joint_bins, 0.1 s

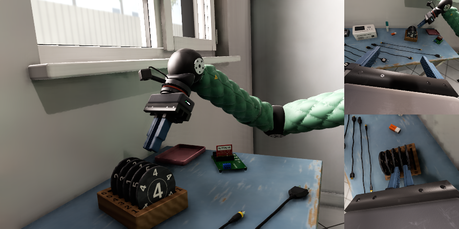R joints 38 65 -18 113 -102 78 6, 762 -454 120, 53 33 -78, 46 -89 -7, 12. L joints 50 28 -23 132 -113 80 6, 654 34 263, 47 -79 -40, -88 -47 -10, 110. Torso joints 483. Camera 863 120 292, -25 -95 -18, -96 27 -7

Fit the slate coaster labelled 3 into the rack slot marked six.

128 127 127 128 127 128 128 27 128 128 128 128 128 128 128 255 128
